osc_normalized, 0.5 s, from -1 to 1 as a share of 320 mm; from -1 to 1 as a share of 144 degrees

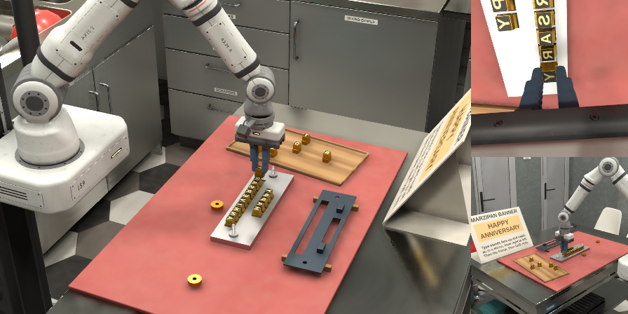R 521 211 941, 0 0 -100, -100 -4 0, 15. Base. Camera 1153 -1273 1982, -36 77 -53, 91 41 -2

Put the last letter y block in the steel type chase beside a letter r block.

[0.002, -0.002, -0.024, 0.000, 0.000, 0.000, 0.82, 0.000, 0.000, 0.000]
